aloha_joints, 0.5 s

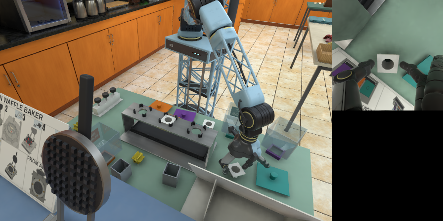R joints -41 67 24 70 -30 50 -79, 551 667 50, 0 -1 -100, -86 50 0, 68, tips 0 -47 176, 30 121 161, 0 44 178, -30 124 157. Torso joints 516. Camera 1123 800 732, -58 -54 -61, -69 72 2
[-0.708, 1.161, 0.422, 1.221, -0.518, 0.869, -1.373, 0.45, 0.000, -0.047, 0.176, 0.030, 0.121, 0.161, 0.000, 0.044, 0.178, -0.030, 0.124, 0.157, 0.516]

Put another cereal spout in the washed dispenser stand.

[-0.709, 1.164, 0.421, 1.221, -0.520, 0.864, -1.372, 0.43, 0.000, -0.044, 0.176, 0.030, 0.125, 0.157, 0.000, 0.042, 0.178, -0.030, 0.126, 0.157, 0.516]
